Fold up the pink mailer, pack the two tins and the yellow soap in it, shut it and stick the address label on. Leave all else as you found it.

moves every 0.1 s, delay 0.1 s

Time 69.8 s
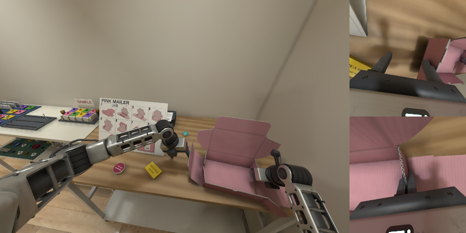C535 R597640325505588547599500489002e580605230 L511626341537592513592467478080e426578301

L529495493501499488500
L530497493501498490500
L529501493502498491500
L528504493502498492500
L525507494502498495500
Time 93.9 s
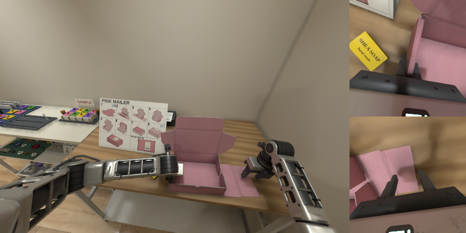C535 R589638322493599508599507493055e581598249 L497642332502590543600501493009e426585295

hold
R500509500
R500516499
R500514499499501499500
R499509500
R498505502500500500500
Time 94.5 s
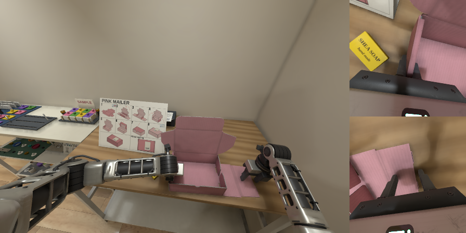C535 R589643321494600507599506492055e580599248 L497642332502590543600501493009e426585295

R497503502
R496502502
R495502502
R495501502
R495501502
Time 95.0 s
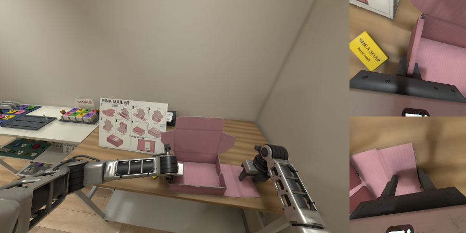C535 R587644322494600507600506492055e579600248 L497642332502590543600501493009e426585295

R497499501
R497496501
R497494501
R496492502
R496490502
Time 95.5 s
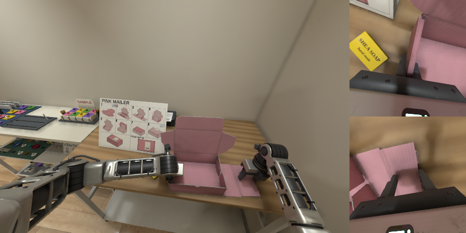C535 R587641322495600507600506492056e579600248 L497642332502590543600501493009e425585295

R494489502
R493489502
R491489502
R489489502
R487489502
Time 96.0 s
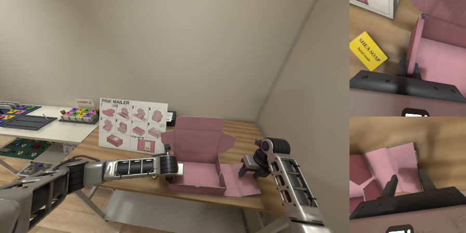C535 R584634322495600507600505492056e579599250 L497642332502590543600501493009e425585295

R485491503
R484492503
R479494503
R478498504501499502500
R489503505505500504500
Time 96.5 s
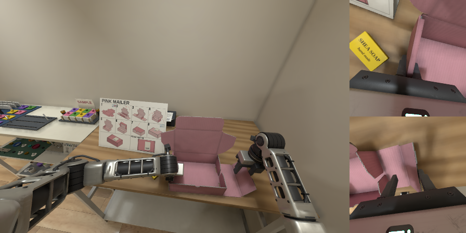C535 R576629323495600508600506492055e575599251 L497642332503590543600501493009e426585295

R501507506509501506500
R506509506511502507500
R506508506511502506500
R504505504507501503500
R502503502502500501500
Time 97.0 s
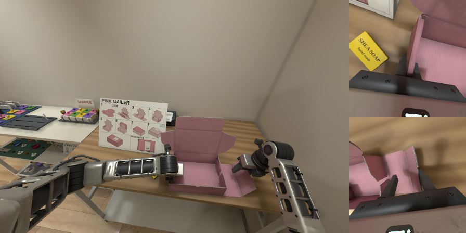C535 R577631325486596525598517492055e575603244 L497642332502590543600501493009e426585295

hold
hold
R500501502500500500460
R500501502500500500460
R499502501500500500465
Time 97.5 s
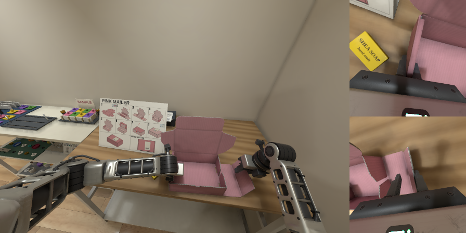C535 R578631325486596526598517492015e575603244 L497642332502590543600501493009e426585295

hold
hold
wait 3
R500501501
R499496502
R498490502499500499500
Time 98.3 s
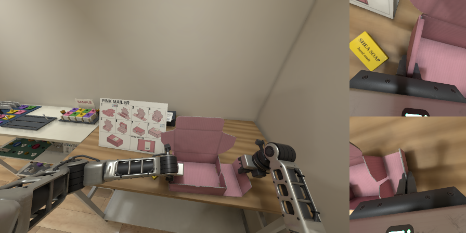C535 R577631325486596526598517492002e575603244 L497642332502590543600501493009e426585295

R495484502e496498507
R492480502499500498500
R488478503499500498500 L498517500503499500500
R485479503499500498500
R481481503499500498500
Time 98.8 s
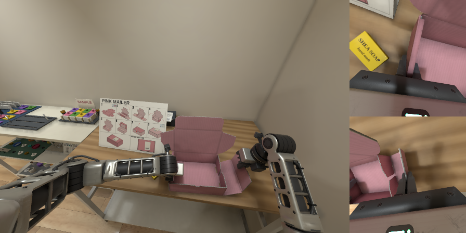C535 R572620325490596525599513492002e573601249 L497642332503590543600500493009e425585295

R479483503499500498500
R477487503499499498500
R477490503499499498500
R479494503499500499500
R482497503499500500500
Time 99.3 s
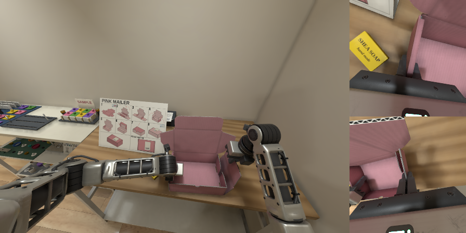C535 R560613326495597525599507492002e567600253 L497642332504590543600499493009e425585295

R490499502
R496500502
hold
hold
hold
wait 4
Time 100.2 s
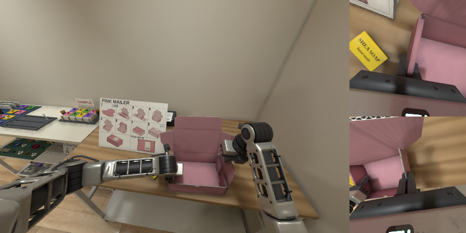C535 R557612327495597525599507492002e566600254 L497642332504590543600499493009e425585295

R500501501499500500540
R502500501499500500540
R514490500499500502540e523494504
R526481498498500503537e551484505
R537485497498500503500e560479499
